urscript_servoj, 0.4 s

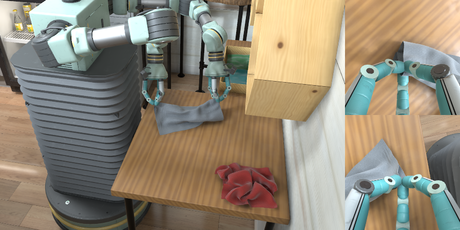R joints 107 0 -119 122 -111 97 127, 336 -66 76, 7 -42 -91, -72 60 -33, 0, tips 0 -10 145, 6 4 144, -5 4 144. L joints 87 24 -96 89 -112 68 -56, 575 7 76, 18 -38 -91, -26 -91 33, 0, tips 0 9 144, 5 -1 143, -8 -4 144. Torso joints 263. Base. Camera 621 -1096 846, -16 77 -62, 98 21 0
servoj([1.8761, -0.0005, -2.0708, 2.1254, -1.9453, 1.6946, 2.2243]) # right
rq_move(255) # right
set_thumb([0.000, -0.010, 0.145]) # right
set_index([0.006, 0.004, 0.144]) # right
set_middle([-0.005, 0.004, 0.144]) # right
servoj([1.5217, 0.4102, -1.6714, 1.5485, -1.9476, 1.1882, -0.9775]) # left
rq_move(255) # left
set_thumb([0.000, 0.009, 0.144]) # left
set_index([0.005, -0.001, 0.143]) # left
set_middle([-0.008, -0.004, 0.144]) # left
set_torso([0.263])
set_base([0.000, 0.000, 0.0000])

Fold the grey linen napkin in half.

servoj([1.8183, -0.1645, -2.0983, 2.0354, -1.9783, 1.7331, 2.3026]) # right
set_thumb([0.000, 0.000, 0.140]) # right
set_index([-0.006, -0.003, 0.136]) # right
set_middle([0.006, -0.004, 0.137]) # right
servoj([1.4334, 0.5337, -1.6388, 1.6101, -1.9184, 1.0935, -1.0285]) # left
set_thumb([0.000, 0.002, 0.140]) # left
set_index([-0.005, 0.003, 0.137]) # left
set_middle([0.004, 0.003, 0.137]) # left
set_base([0.000, 0.000, -0.0004])
